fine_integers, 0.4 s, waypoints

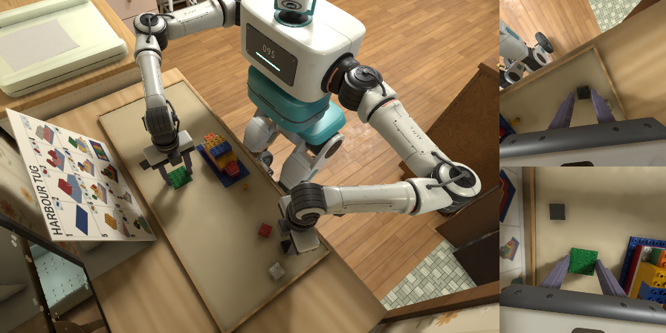R 498 -3 25, 0 0 -100, -99 10 0, 63. L 385 380 54, 0 0 -100, 39 92 -1, 42. Base. Camera 638 489 816, -36 -40 -84, -77 64 2
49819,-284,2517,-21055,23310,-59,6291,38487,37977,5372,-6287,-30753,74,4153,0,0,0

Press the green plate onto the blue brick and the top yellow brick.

49671,-258,4549,-21054,23306,-59,5296,38487,37975,5370,-6288,-30753,74,4153,-7,-1,2
